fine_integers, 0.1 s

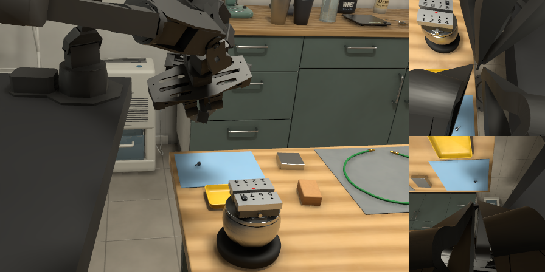R 351 -40 177, 3 59 -81, -95 -23 -21, 6. L 355 -19 165, -15 -66 -73, -99 15 6, 13. Camera 309 -712 473, 7 89 -44, 100 -5 5
35070,-3971,17700,-20784,15234,4546,560,35480,-1859,16530,16329,-18612,5716,1250

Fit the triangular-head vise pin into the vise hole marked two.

34999,-4114,17703,-20959,15233,4530,136,35404,-1797,16504,16314,-18631,5653,1238
